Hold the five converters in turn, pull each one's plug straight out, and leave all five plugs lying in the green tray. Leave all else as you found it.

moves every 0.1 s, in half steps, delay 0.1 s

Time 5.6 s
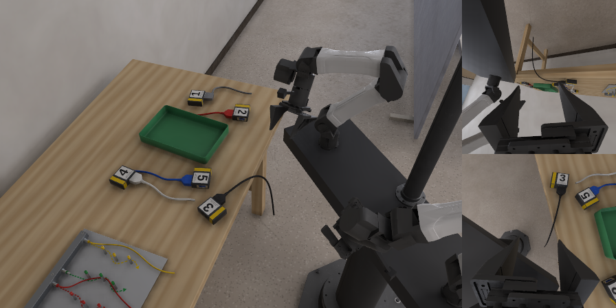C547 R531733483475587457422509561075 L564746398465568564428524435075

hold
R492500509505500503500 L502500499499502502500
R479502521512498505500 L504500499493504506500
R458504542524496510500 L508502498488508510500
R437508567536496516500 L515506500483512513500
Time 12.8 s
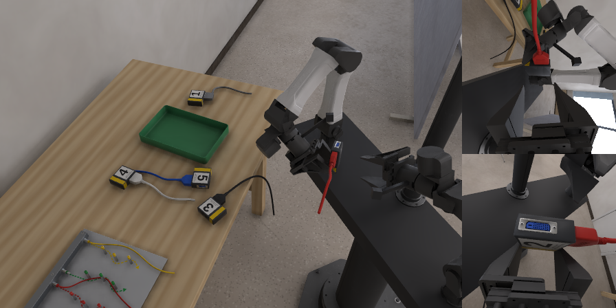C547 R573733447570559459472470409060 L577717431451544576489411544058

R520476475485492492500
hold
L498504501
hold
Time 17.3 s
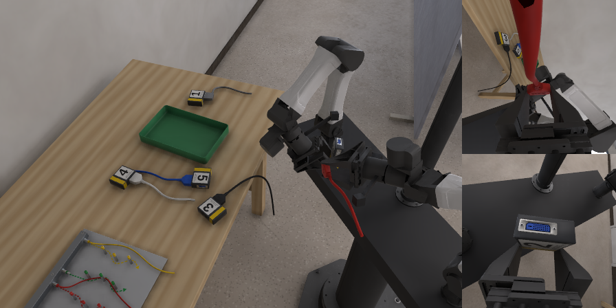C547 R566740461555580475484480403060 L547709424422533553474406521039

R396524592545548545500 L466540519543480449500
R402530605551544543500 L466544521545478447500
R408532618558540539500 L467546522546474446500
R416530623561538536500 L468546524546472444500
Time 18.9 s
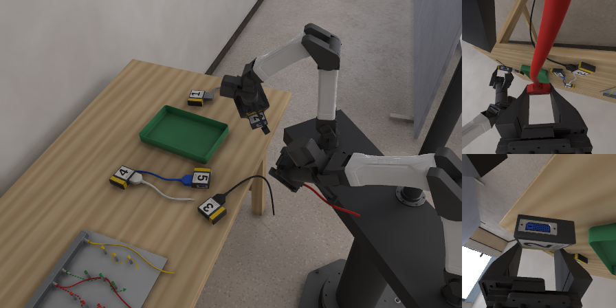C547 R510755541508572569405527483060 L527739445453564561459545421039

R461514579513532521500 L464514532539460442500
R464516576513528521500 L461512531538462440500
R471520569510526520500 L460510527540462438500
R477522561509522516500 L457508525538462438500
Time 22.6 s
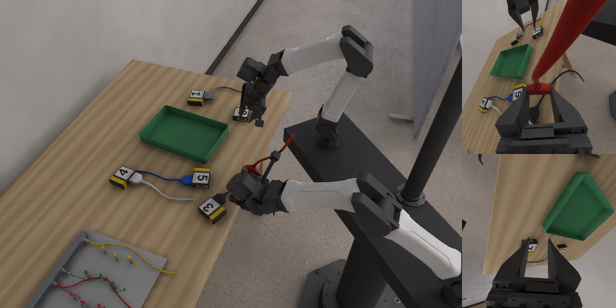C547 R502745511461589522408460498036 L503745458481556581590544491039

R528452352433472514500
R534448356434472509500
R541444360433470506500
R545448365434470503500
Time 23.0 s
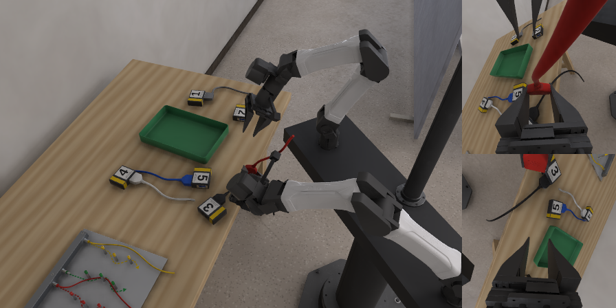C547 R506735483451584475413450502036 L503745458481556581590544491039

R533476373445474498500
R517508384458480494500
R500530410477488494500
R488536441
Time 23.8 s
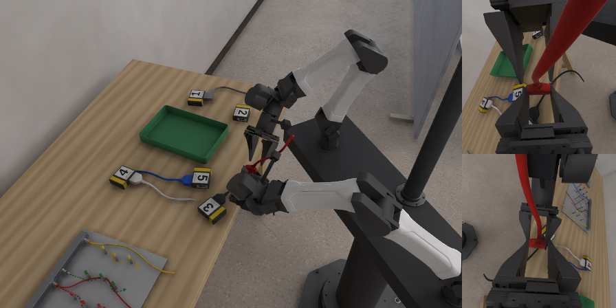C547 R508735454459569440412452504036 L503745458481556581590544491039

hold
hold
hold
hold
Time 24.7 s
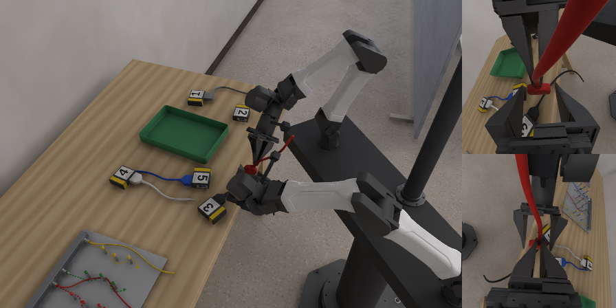C547 R508736453459568440412452505007 L503745458481555581590544492064

hold
hold
L499510498
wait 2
R500504506500498500500 L506500486
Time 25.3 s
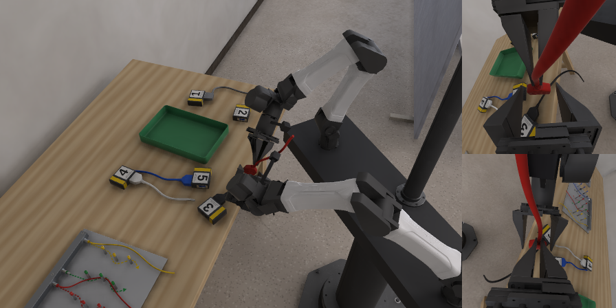C547 R508736453459568440412452505007 L503745458481556581590543492064

R499504517501498502500 L511490474501502498500
R498504540507494508500 L515478460
R493502567517492514500 L512464457
R488500593530488518500 L510456464501500502500
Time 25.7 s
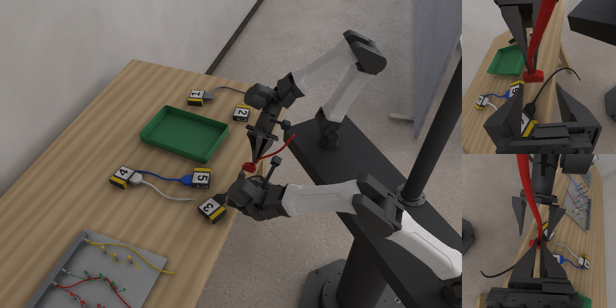C547 R508738461458570443415448500007 L505745452483557581591541491064

R477494609542484523500 L507456475
R453496614551482522500 L506466484
R428502614552484520500 L505478488
R407508607548488515500 L503488491500500500500
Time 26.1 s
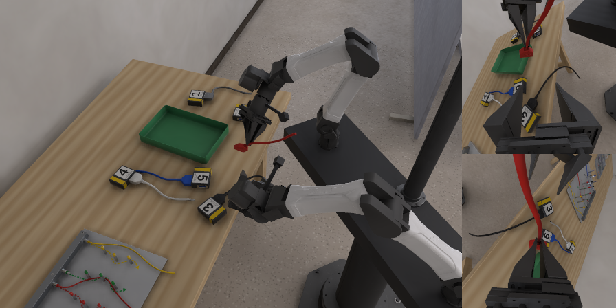C547 R500738482453579461424441472007 L505741449481556581590542491064

R393512603545490511500 L503490491
R386518599544492508500
R385524595542492508500 L502488493
R384532593542492506500
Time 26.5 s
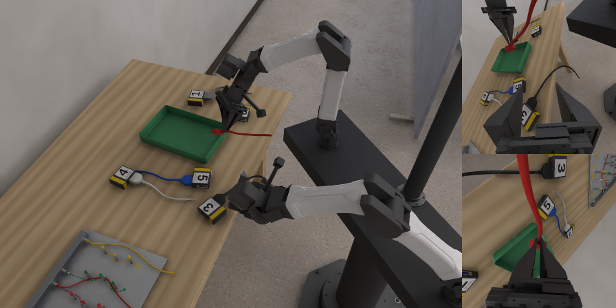C547 R480741501450585482430448451007 L505741448482557580590542491064

R386536593541492504500 L500486494499498502500
R387538597543490504500
R392538599545488503500
R398536606548484498500 L498486494
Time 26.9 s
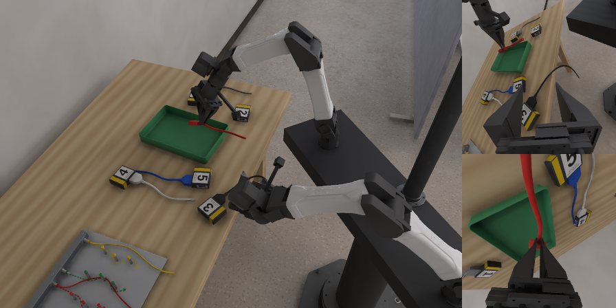C547 R459749518448586503436464433007 L505741448481557580591542491064

R408532609551482495500
R416530615556476492500 L500482492
R426538614557474487500 L502480491501500502500
R438562594545480489500 L505478488
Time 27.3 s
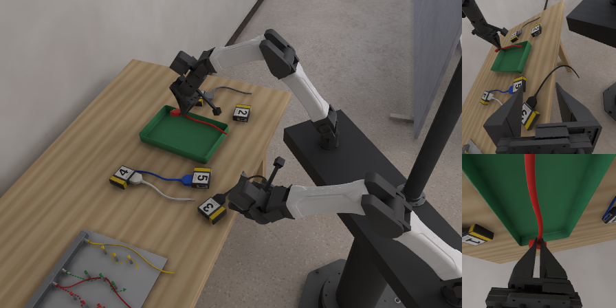C547 R442754540449582526447494416007 L505741448481557580590542491064

R455584566527488492500 L507478489502502501500
R468590539513494496500 L507478489504502501500
R477574521 L506482492
R485548513 L506484492
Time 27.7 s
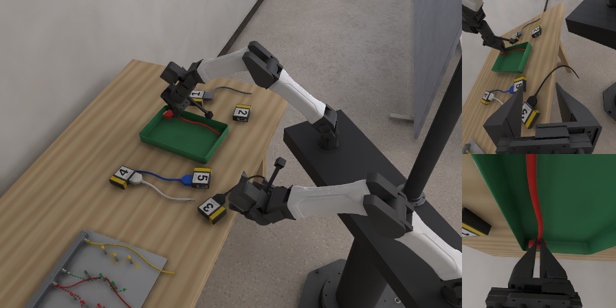C547 R436769548451581533452506413007 L506740446482556581591541491064

R486526510 L505484494502502501500
R490512509
R496512507502502499518 L501482498
R500514506
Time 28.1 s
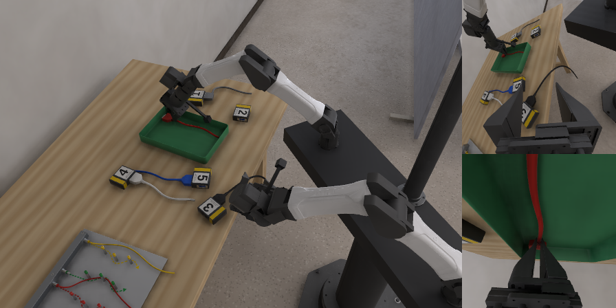C547 R434772548450580533452506413018 L507740446483556581591541491064

R502514506499500498500
R501512504499500498500
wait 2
R505488503
R510464499
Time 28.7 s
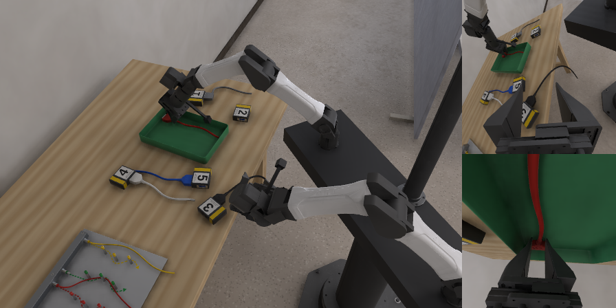C547 R434772548450580533452506413025 L507740446483556581591541491064

R516432489500496500500
R515404479499486502500
R508408452497460505500
R500434423497436503500
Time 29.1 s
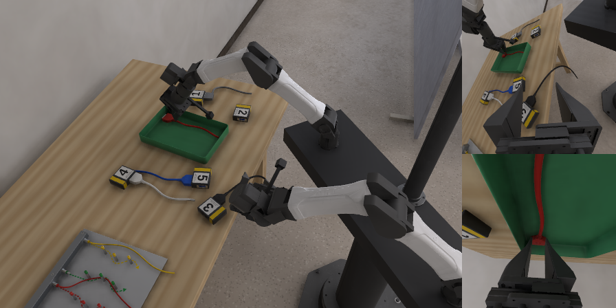C547 R437762545450582529458506410025 L507740446483556581591541491064

R499466406497420503500
R500482404497416503500
R519486402496416501500
R533478402496416499540
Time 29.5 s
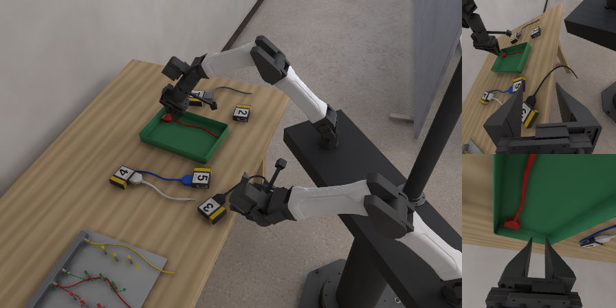C547 R437757528442581498508503400025 L507740446483556581591541491064

R552472396495414497540
R560470394498416499540
R565480397501416498520
R568496400507416494500
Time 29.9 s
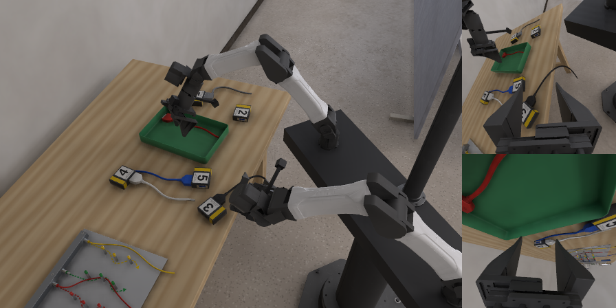C547 R446754509454582466560500420065 L507740446483556581591541491064

R571514403510416491500
R572526407510416491500
R564530422510424493500
R554534438510436493500
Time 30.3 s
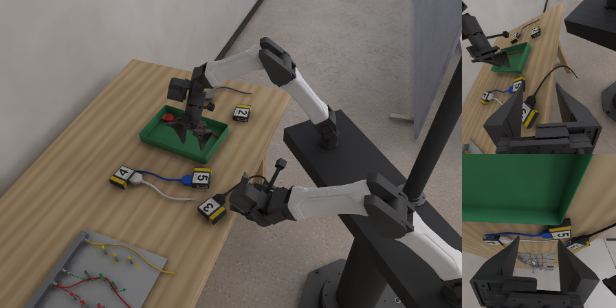C547 R459758491482587453594500465075 L507740446483556581591541491064

R544534458508454491500
R532530474506470492500
R523524485504484493500
hold
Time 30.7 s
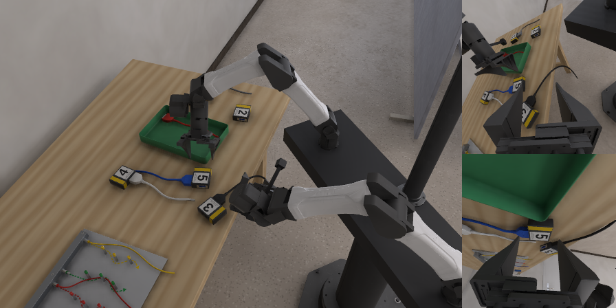C547 R465761484497589454600499492075 L507740446483556581591541491064

hold
hold
R504522499501498498500
R501532496502498499500
R501548489504500499500
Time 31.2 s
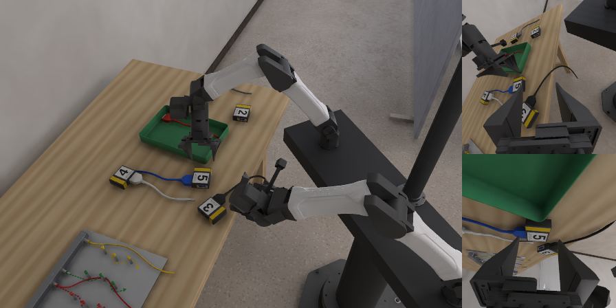C547 R465762483497589454600499493075 L507740446483556581591541491064

R504558486
R504562486
R505558490
R506546492
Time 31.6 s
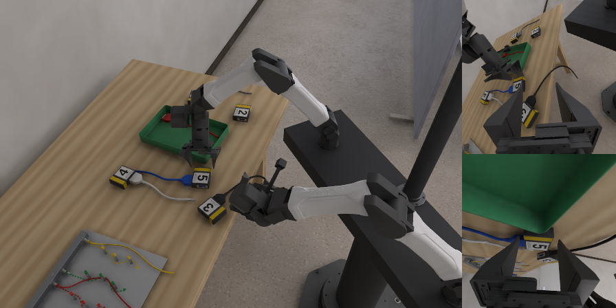C547 R465771481497589455600500493075 L507740446483556581591541491064

R507532496
R506522498
R506516498
hold
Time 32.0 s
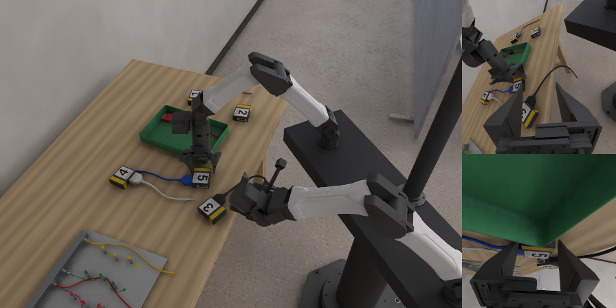C547 R465775480497589455600500493075 L507740446483556581591541491064

R506514500501500496460
R506514500501500496460
R506512498501500498460
R506512500501502498490
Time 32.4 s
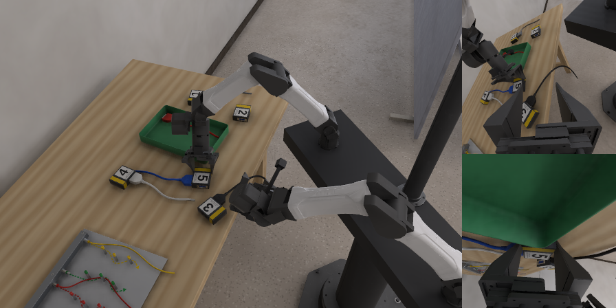C547 R465775480497589455600500493060 L507740446483556581591541491064

R506512500501502498490
R506512500501500498490
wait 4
R499482502501500502500 L502480501500502506494
R492450509499500504500 L504480507498504509500
R493412517500500506500 L505484511496506514500
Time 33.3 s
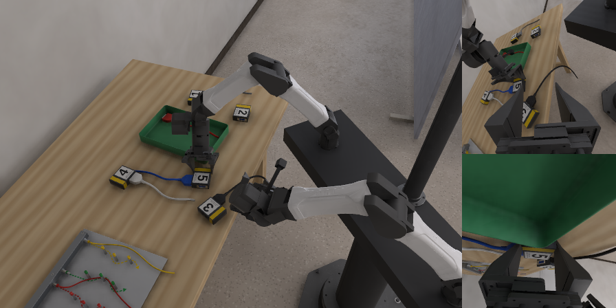C547 R465774481497589455600499492060 L507740446483556581590542490058

R490378524497500511500 L509488522494510521500
R496346528493508512500 L515498537494516527500
R507334525490520507500 L518506547498522534500
R522352510480540496500 L516504547505526536500
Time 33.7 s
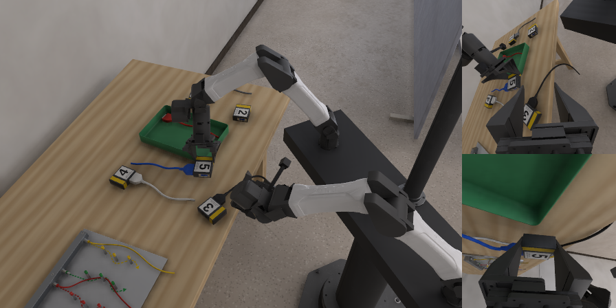C547 R468756485497589455599498489060 L509741450482558580584551482058

R534388496472558483500 L515506542508528533500
R542412485467568474500 L515512535508526527500
R542420481466570471500 L514514531509524524500
R542422479466568471500 L515508529509520522500
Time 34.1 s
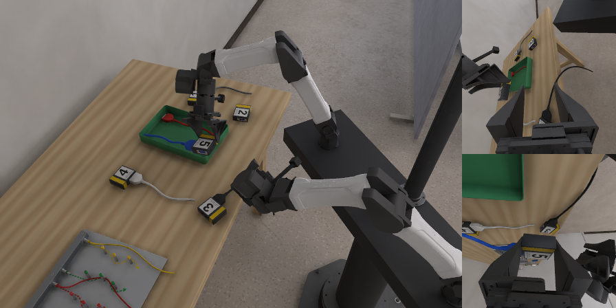C547 R474738485489582444586480453060 L512740458484549585566570472058

R539420478465566469500 L513500529509520522500
R537420476465564467500 L513496529511518522500
R537420476464564465500 L513502529511518522500
R540422480465562460500 L514506527508516519500
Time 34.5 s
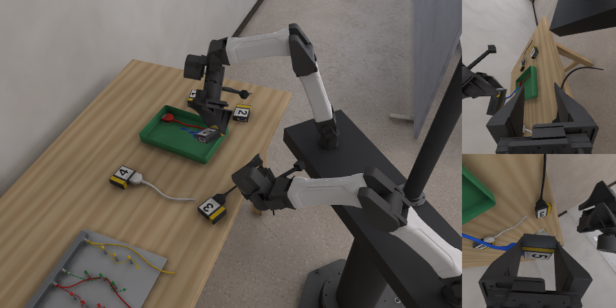C547 R482726482481574436550451429060 L514738462487542590552580470058

R537424483465560460500 L516510526507516517500
R533430486465558458500 L516510525507514515500
R534438490466558456500 L514508525507514515500
R532450495465554454500 L513506523506512513500
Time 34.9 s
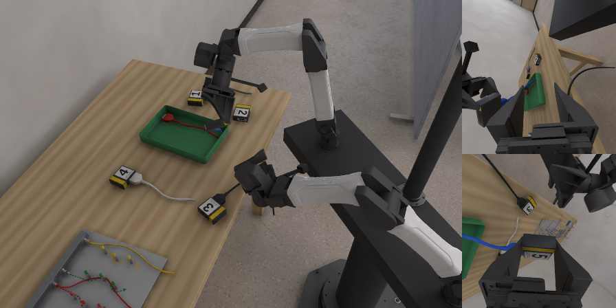C547 R489715480475568431500429430060 L517739467491537592540586469058

R531460499465554452500 L511506522505510511500
R531472505464554450500 L510506520505508511500
R530480508465552448500 L510508520505508509500
R524490511466550450500 L510510520504508507500
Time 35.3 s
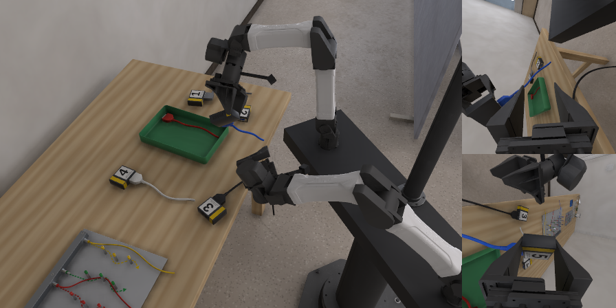C547 R494711481472564428452426453060 L519739470493534594532590470058

R523500514464550450500 L512514517504508505500
R524510518464550448500 L510514518
R524516518464548448500 L509510516502504506500
R524522518462548449500 L507508517502504506500
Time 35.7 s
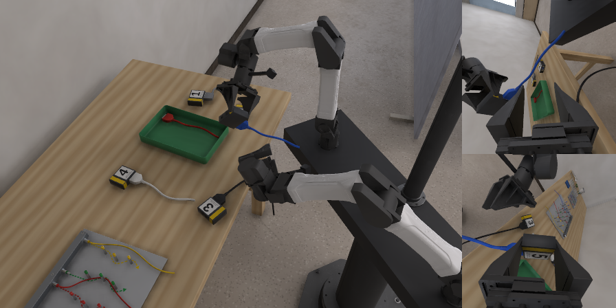C547 R499715485470561426417446489060 L520740473495532595529591470058

R529528519462548449500 L505510515501504504500
R532532517461548447500 L505512515
R534534515459548448500 L504512513501502502500
R535536512458546450500 L504510513
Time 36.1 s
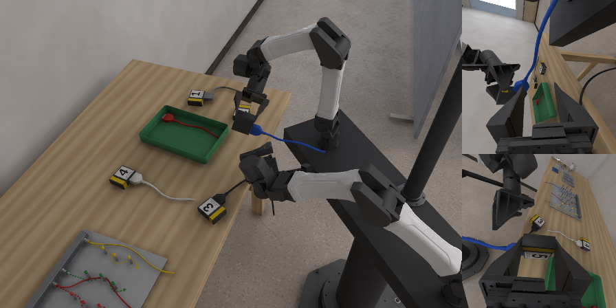C547 R506725490468555423406488531060 L522740475497532595526592470058

R536538510458546450500 L502510514
R537536506460542456500 L502510514
R532530501464536463500 L500510513
R523516499472528475500
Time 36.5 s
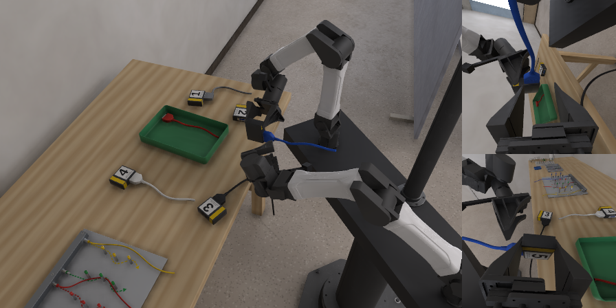C547 R512734491465550421417523551060 L522740477497531595526592470058

R514506498478520484500 L498510507
R506496498 L498510507500498500500
hold
R496488501492506502500
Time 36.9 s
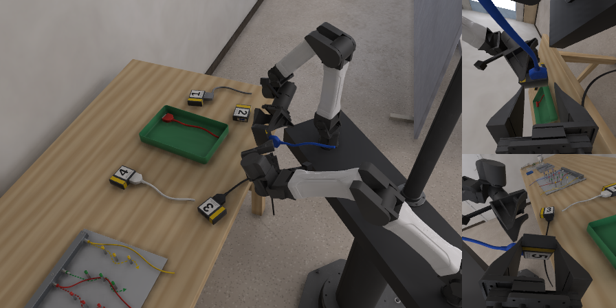C547 R516738491463547420426537556060 L522740477496531595525592471058

hold
L502514506
L502516512
L504520520497498497500
